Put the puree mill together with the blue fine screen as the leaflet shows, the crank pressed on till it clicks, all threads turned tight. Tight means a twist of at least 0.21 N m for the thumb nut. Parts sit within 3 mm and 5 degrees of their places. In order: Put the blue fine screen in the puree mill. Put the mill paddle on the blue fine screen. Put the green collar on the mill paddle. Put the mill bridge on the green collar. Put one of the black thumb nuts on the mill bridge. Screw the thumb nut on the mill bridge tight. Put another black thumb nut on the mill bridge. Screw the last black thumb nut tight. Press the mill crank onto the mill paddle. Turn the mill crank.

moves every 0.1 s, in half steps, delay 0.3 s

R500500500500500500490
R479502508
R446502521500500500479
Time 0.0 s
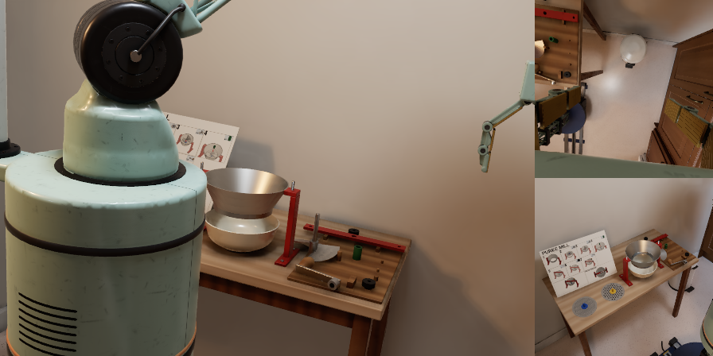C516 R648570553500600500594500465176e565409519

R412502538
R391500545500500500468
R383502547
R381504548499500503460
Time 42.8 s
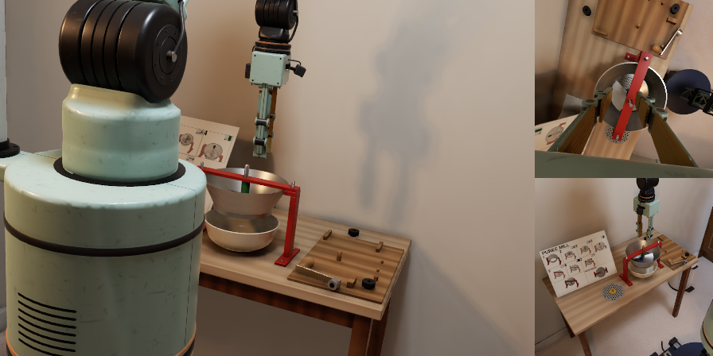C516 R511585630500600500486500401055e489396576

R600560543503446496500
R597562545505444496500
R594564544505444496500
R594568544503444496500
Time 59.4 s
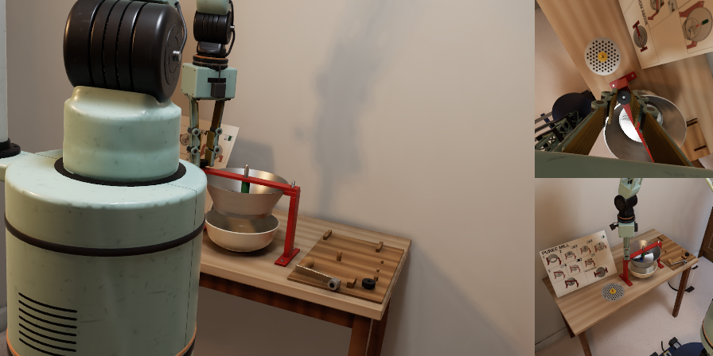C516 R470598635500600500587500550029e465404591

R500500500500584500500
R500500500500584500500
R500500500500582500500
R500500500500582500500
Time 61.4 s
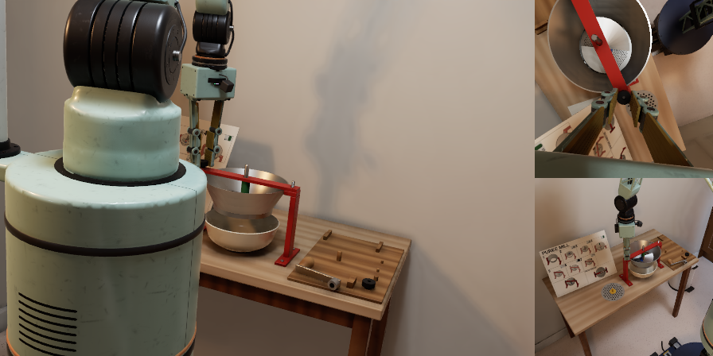C516 R470598635500600500416500446029e465404591

hold
hold
R500500500500500500515
hold
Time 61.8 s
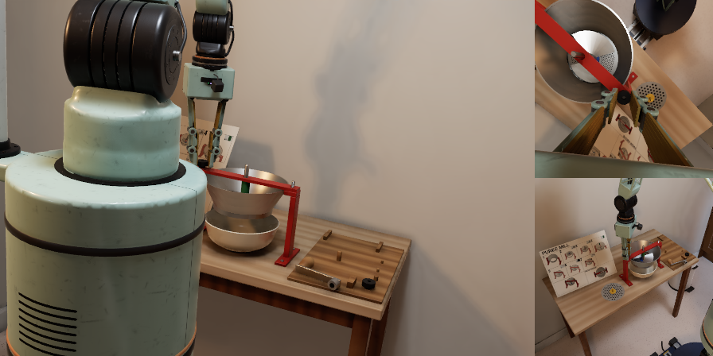C516 R470598635500600500403500474029e465404591

hold
R500498500
hold
hold
R500500500500496500500
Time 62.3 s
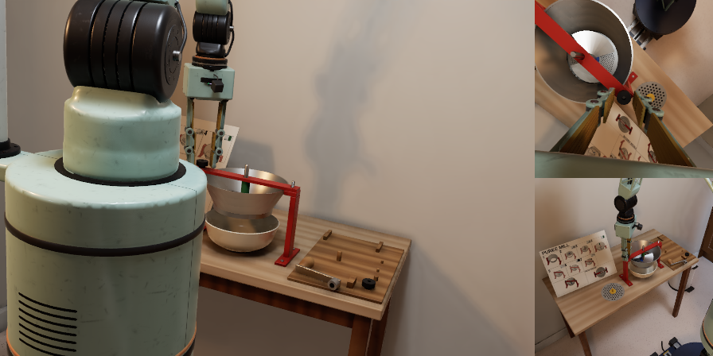C516 R470598635500600500403500474044e465404591

R500500500500470500500
R500500500500438500500
R500500500500418500500
R500500500500414500500
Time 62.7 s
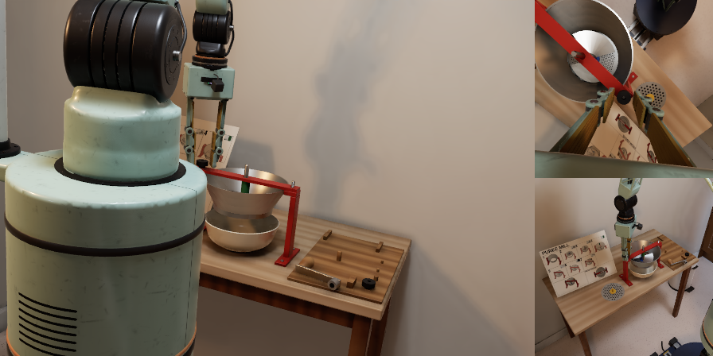C516 R470598635500600500404500471044e465404591

R500500500500416500500
R500500500500418500500
R500500500498418501500
R500500500498416501500
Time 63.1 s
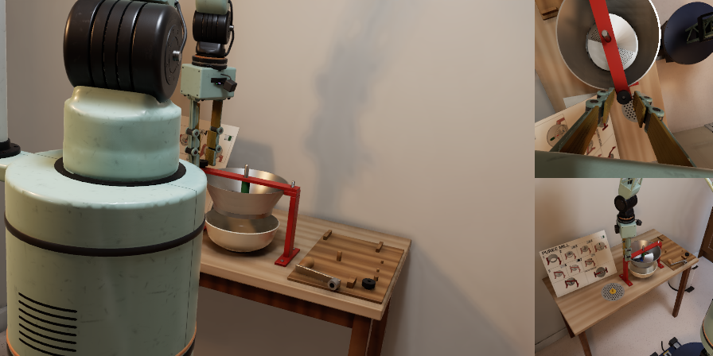C516 R470598635500600500436500423044e465404591

R501500502500416500500
R500500500500416500500
R500500500500416500500
R500500500500416500500
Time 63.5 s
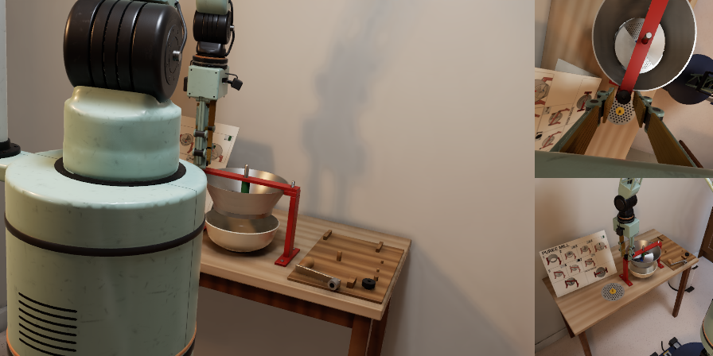C516 R470598635500600500493500400044e465404591

R500500500500416500500
R500500500500418500500
R500500500500418500500
R500500500500416500500
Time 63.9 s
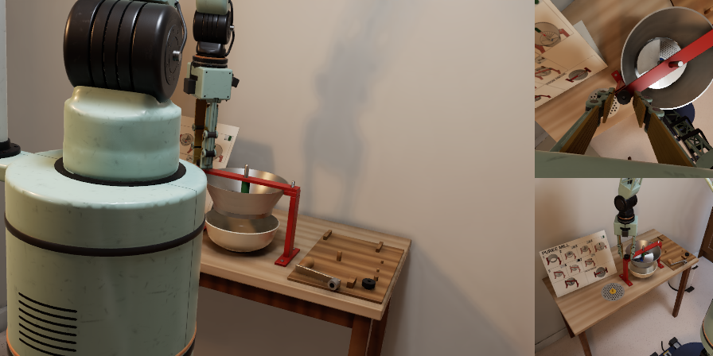C516 R470598635500600500552500415044e465404591

R500500500500416500500
R500500500500416500500
R500500500500416500500
R500500500500418500500
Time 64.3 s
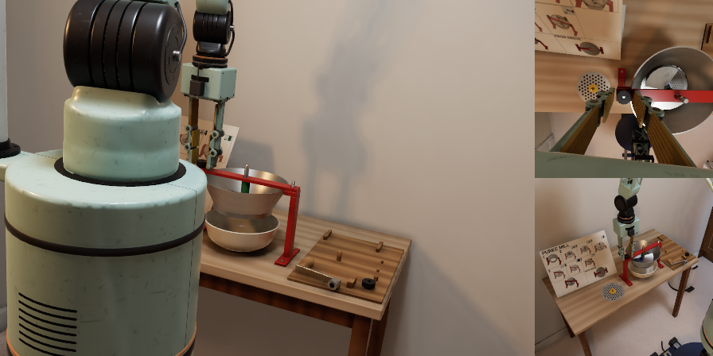C516 R470598635500600500592500461044e465404591

R500500500500418500500
R500500500500416500500
R500500500500416500500
R500500500500416500500
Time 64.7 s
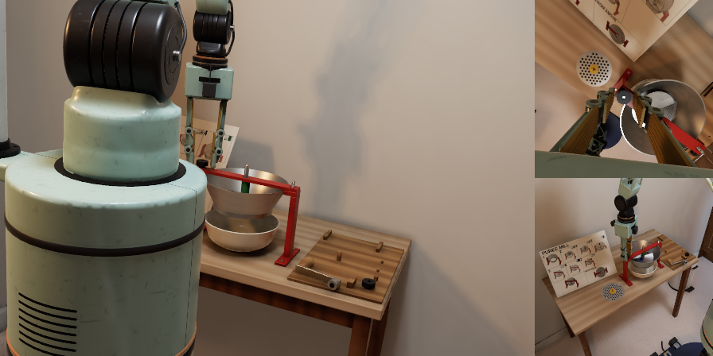C516 R470598635500600500598500521044e465404591

R500500500500418500500
R500500500500418500500
R500500500500416500500
R500500500500416500500
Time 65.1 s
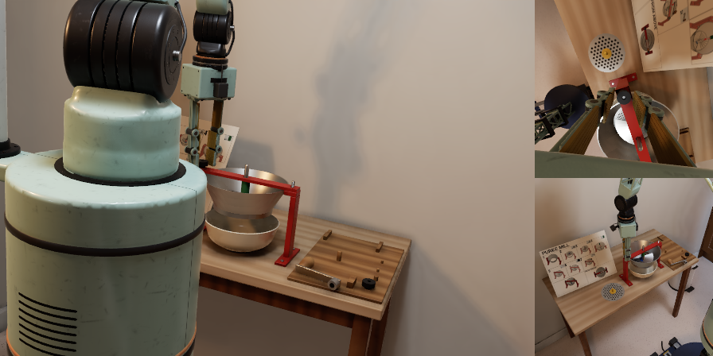C516 R470598635500600500567500574044e465404591

R500500500500418500500
R500500500500426500500
R500500500500436500460
R500500500500462500460
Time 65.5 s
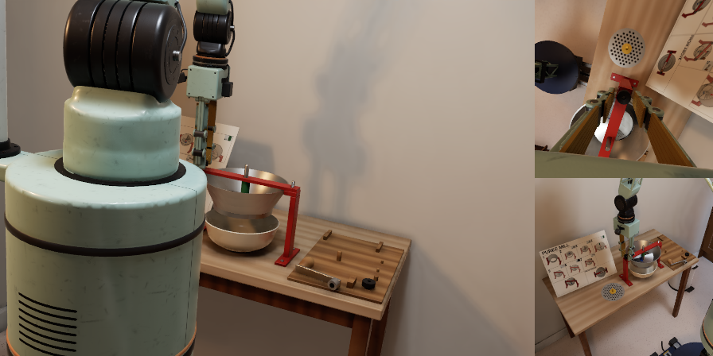C516 R470598635500600500512500599044e465404591

R500500500500486500460
R500500500500498500470
hold
hold
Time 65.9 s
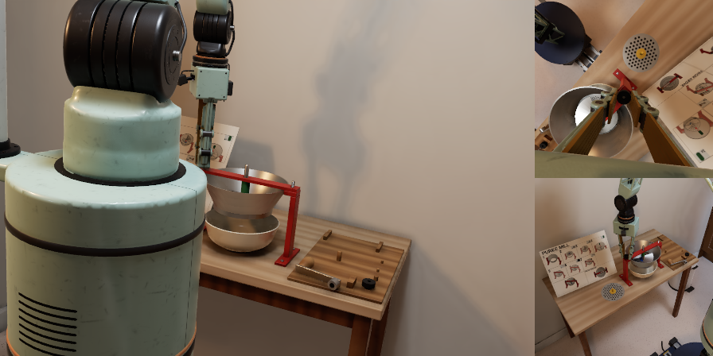C516 R470598635500600500474500597030e465404591

R500500500500504500500
R500500500500532500500
R500500500500564500500
R500500500500580500500
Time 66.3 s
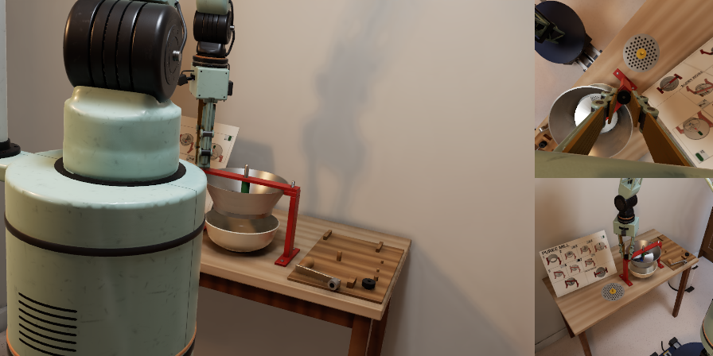C516 R470598635500600500474500597029e465404591

R500500500500584500500
R500500500500584500500
R500500500500584500500
R500500500500584500500
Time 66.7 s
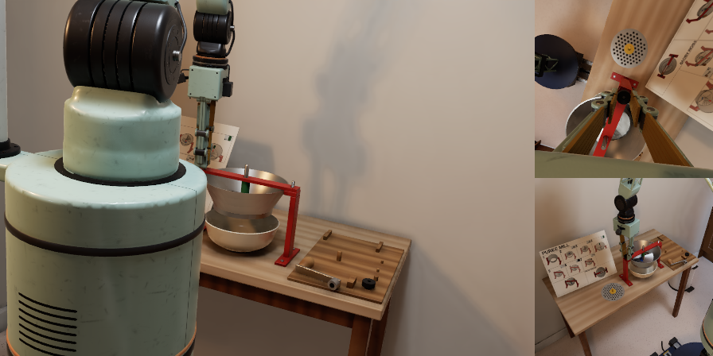C516 R470598635500600500520500598029e465404591

R500500500500582500500
R500500500500582500500
R500500500500584500500
R500500500500584500500
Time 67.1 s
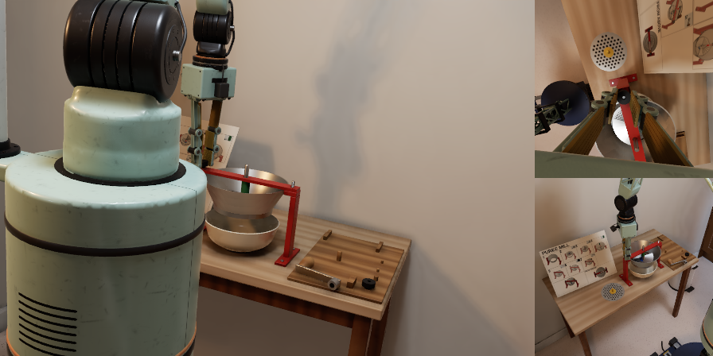C516 R470598635500600500573500568029e465404591

R500500500500584500500
R500500500500584500500
R500500500500584500500
R500500500500584500500
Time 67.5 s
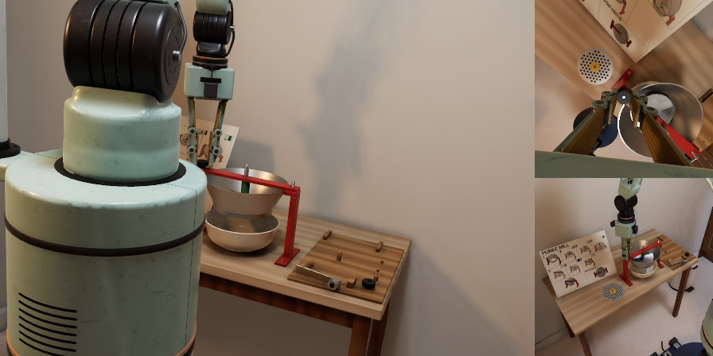C516 R470598635500600500599500514028e465404591

R500500500500584500500
R500500500500584500500
R500500500500582500500
R500500500500584500500
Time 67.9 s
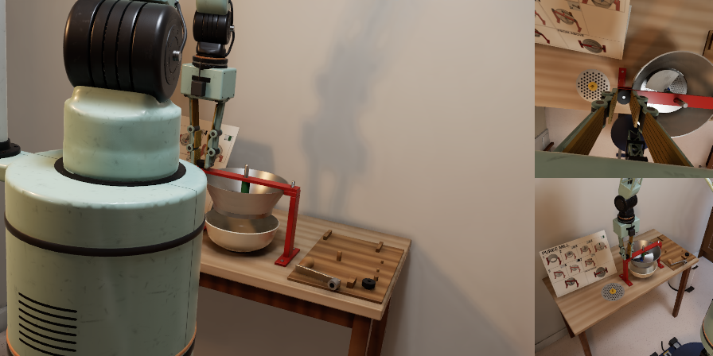C516 R470598635500600500588500453028e465404591

R500500500500584500500
R500500500500584500500
R500500500500584500500
R500500500500582500500
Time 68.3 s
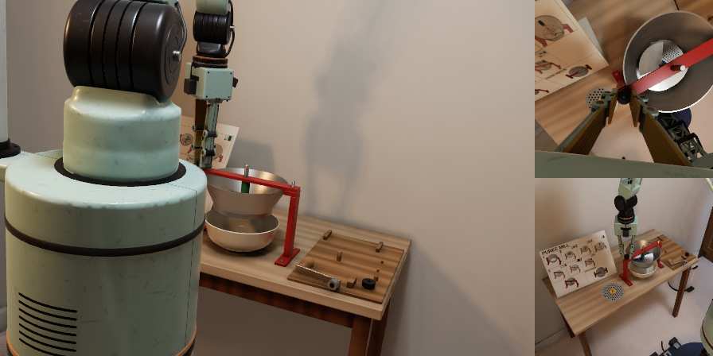C516 R470598635500600500545500411028e465404591

R500500500500582500500
R500500500500584500500
R500500500500584500500
R500500500500584500500
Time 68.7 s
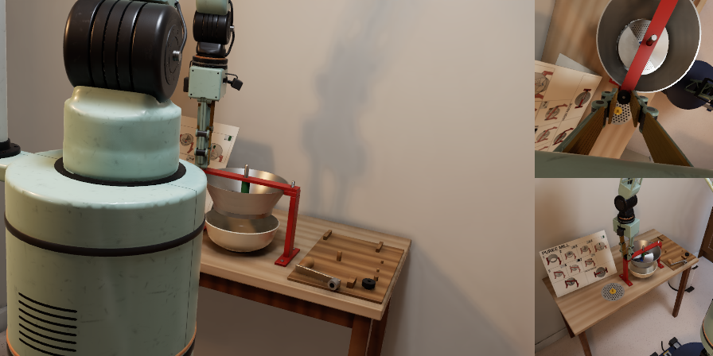C516 R470598635500600500485500401028e465404591

R500500500500584500500
R500500500500582500500
R500500500500574500500
R500500500500564500500
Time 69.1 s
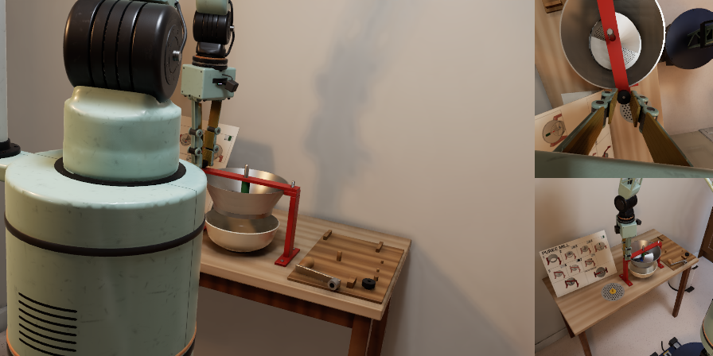C516 R470598635500600500430500428028e465404591

R500500500500540500500
hold
hold
hold
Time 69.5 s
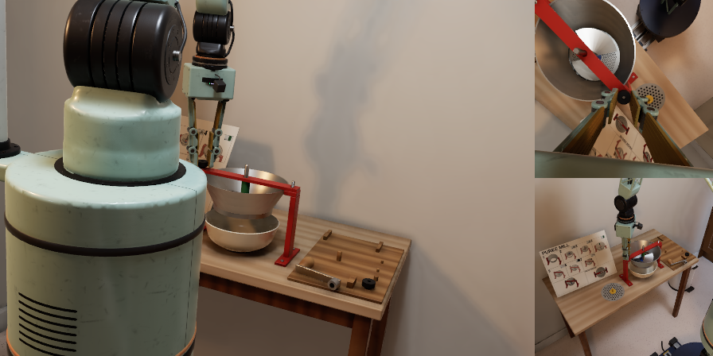C516 R470598635500600500404500472028e465404591

R500500500500500500515
hold
hold
hold
hold
